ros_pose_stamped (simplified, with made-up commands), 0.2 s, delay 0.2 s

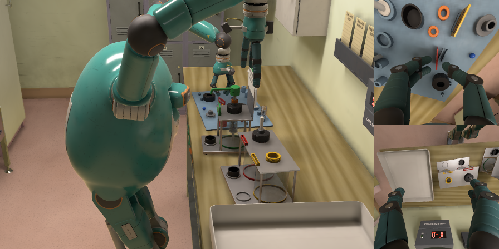R 342 -352 450, 0 0 -100, 0 100 0, 126, tips 0 -75 146, 12 74 147, -12 74 147. L 360 451 72, 1 -1 -100, -91 -42 -1, 20, tips 0 19 145, 12 -18 147, -12 -19 147. Base. Camera 128 -1537 868, 3 90 -43, 100 -4 0
right_pose: {position: {x: 0.3418, y: -0.3516, z: 0.4495}, orientation: {x: 0.000, y: 1.000, z: 0.000, w: 0.000}}
right_gripper: {position: 0.1261}
right_thumb: {thumb_x: 0.0000, thumb_y: -0.0749, thumb_z: 0.1456}
right_index: {index_x: 0.0115, index_y: 0.0736, index_z: 0.1467}
right_middle: {middle_x: -0.0115, middle_y: 0.0736, middle_z: 0.1467}
left_pose: {position: {x: 0.3597, y: 0.4513, z: 0.0716}, orientation: {x: -0.843, y: 0.539, z: -0.007, w: 0.001}}
left_gripper: {position: 0.0204}
left_thumb: {thumb_x: 0.0000, thumb_y: 0.0192, thumb_z: 0.1452}
left_index: {index_x: 0.0115, index_y: -0.0180, index_z: 0.1467}
left_middle: {middle_x: -0.0115, middle_y: -0.0186, middle_z: 0.1466}
base: {forward: 0.0000, left: 0.0000, turn_left: 0.000}

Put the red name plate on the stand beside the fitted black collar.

right_pose: {position: {x: 0.3417, y: -0.3516, z: 0.4497}, orientation: {x: 0.000, y: 1.000, z: 0.000, w: 0.000}}
left_pose: {position: {x: 0.3581, y: 0.4516, z: 0.0473}, orientation: {x: -0.842, y: 0.539, z: -0.007, w: 0.001}}
left_gripper: {position: 0.0125}
left_thumb: {thumb_x: 0.0000, thumb_y: 0.0152, thumb_z: 0.1452}
left_index: {index_x: 0.0115, index_y: -0.0130, index_z: 0.1467}
left_middle: {middle_x: -0.0115, middle_y: -0.0136, middle_z: 0.1465}
base: {forward: -0.0001, left: 0.0000, turn_left: 0.000}
